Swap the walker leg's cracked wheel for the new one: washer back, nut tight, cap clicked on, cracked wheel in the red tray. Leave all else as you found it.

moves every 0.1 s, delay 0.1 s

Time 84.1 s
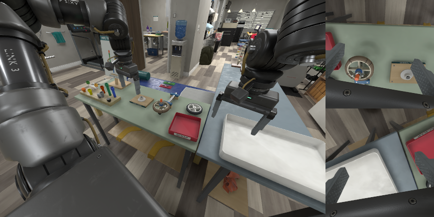C539 R559568313500600500423500564110e568479245 L460570375500600500423500564110e414492333 E540539

hold
B501500503
B505500512
L500500500 B510500524
B516501536
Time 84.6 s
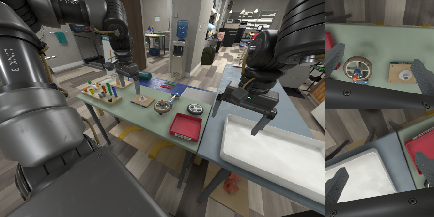C539 R559568313500600500423500564110e568479246 L460570375500600500423500564110e414492333 E540539

L499501502 B520501547
R499500502 L498501501 B525501557
R499500501 B528502564
B531502572
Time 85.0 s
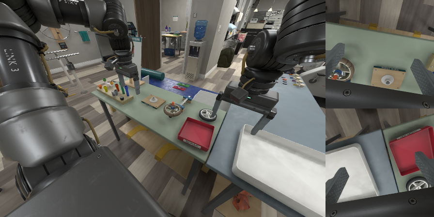C539 R559568313500600500423500564110e568479246 L460570375500600500423500564110e413493333 E540539

B533502577
R499500501 L499500500 B535502579
B536503583
B535503582
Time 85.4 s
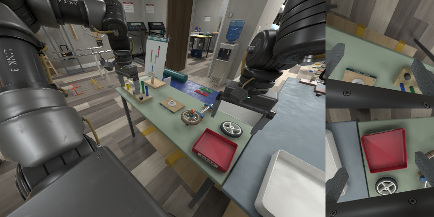C539 R559568313500600500423500564110e567479246 L459570375500600500423500564110e413493332 E540539

B534503577
B533502574
B530502567
B526502561
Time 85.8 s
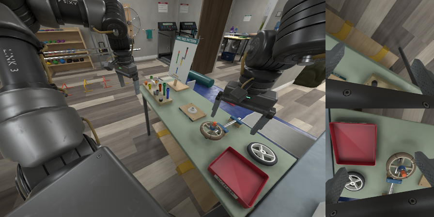C539 R559568313500600500423500564110e568479245 L459570374500600500423500564110e413493332 E540539

B522502553
L500500499 B518501540
R500499498 B513501529
L502499499 B508501518
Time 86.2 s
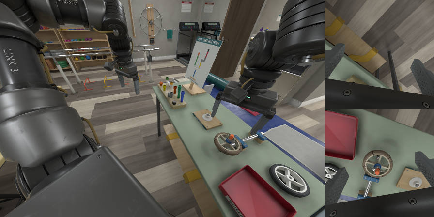C539 R559568313500600500423501564110e568479245 L460570374500600500423500564110e414493332 E540539

R502500498
R501499497 L502498499
L501499499
hold
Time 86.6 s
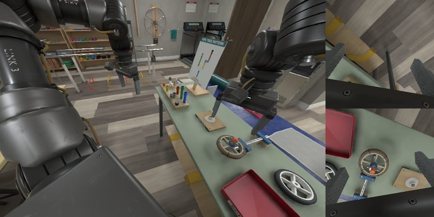C539 R559568313500600500423500564110e568479245 L460570375500600500423500564110e414492333 E540539

hold
hold
hold
hold
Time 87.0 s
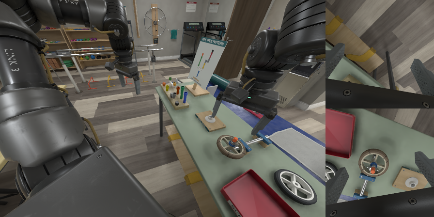C539 R559568313500600500423500564110e568479245 L460570375500600500423500564110e414492332 E540539

B500500500
E488500
E462500
E427500
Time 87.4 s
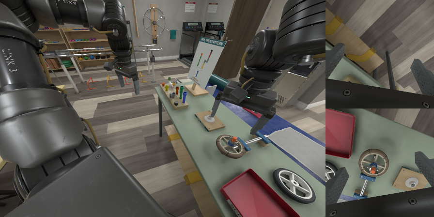C539 R555568315500600500420500560110e567479248 L454570373500600500420500560110e409492329 E537539

E396500
E377500
E377500
E396500
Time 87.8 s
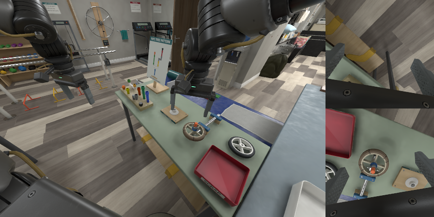C539 R519568329500600500403500526110e555479272 L403570344500600500403500526110e379492286 E515539

E431500
hold
hold
hold
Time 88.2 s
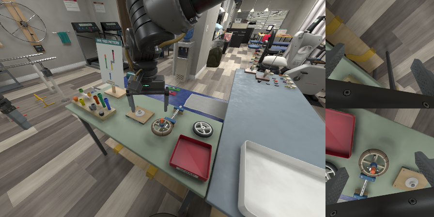C539 R488568330500600500400500496110e540479286 L373570310500600500400500496110e367492247 E497539

hold
hold
hold
R505500503500512500500
R511501506500526500500
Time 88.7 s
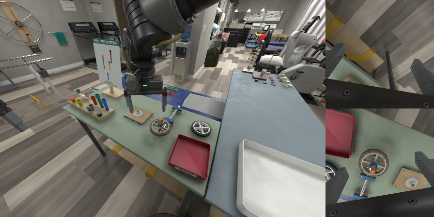C539 R488568330500600500400500499110e540479287 L373570309500600500400500495110e367492247 E497539

R517502509500540501500
R521503510500547501500e523507520
R523503511500552500500e524509522
R523503512500553500500
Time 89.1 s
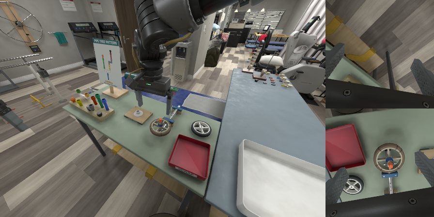C539 R495569334500600500417500556110e548481293 L373570309500600500400500495110e367492247 E497539

R522503512500555500500
R522503511500554500500
R523503511500554500500
R523503512500554500500
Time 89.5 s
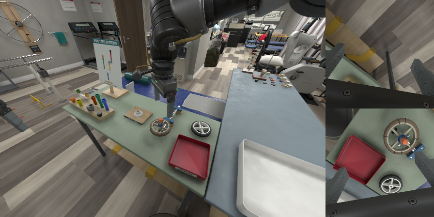C539 R503570338500600500467500594110e555484298 L373570309500600500400500495110e367492247 E497539

R523503512500554500500
R522503512500554500500
R523503512499555500500
R522503512499554500500
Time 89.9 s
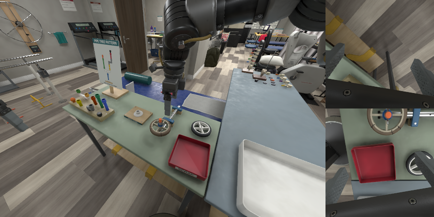C539 R513571343500600500547500588110e564489305 L373570309500600500400500495110e367492247 E497539

R523503512500555500500e517509508
R523503511500554499500e515506504
R523503511500554499500e514506504
R523502511500555500500e516508506
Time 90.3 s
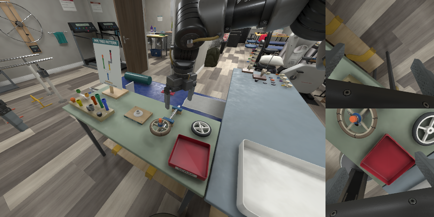C539 R521572348500600500594500534110e571492308 L373570309500600500400500495110e367492247 E497539

R522503512500554500500e516508506
R523503512500554500500e515507505
R523503512500555500500e511503501
R522503511500555500500e512503501
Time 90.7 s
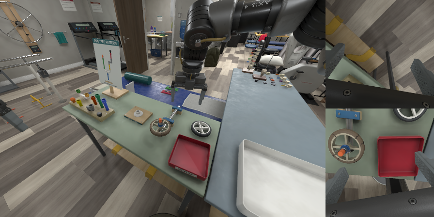C539 R530573352500600500593500462110e577495309 L373570309500600500400500495110e367492247 E497539

R522502511500554500500e511504502
R522503511500554500500e511504501
R522503511500552500500e510505501
R520502510500547500500e508503501
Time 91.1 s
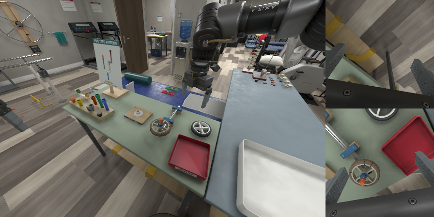C539 R538574356500600500551500414110e580496310 L373570309500600500400500495110e367492247 E497539

R516502508500538500500e505500500
R511501506500527500500
R505500503500515500500
R502500501
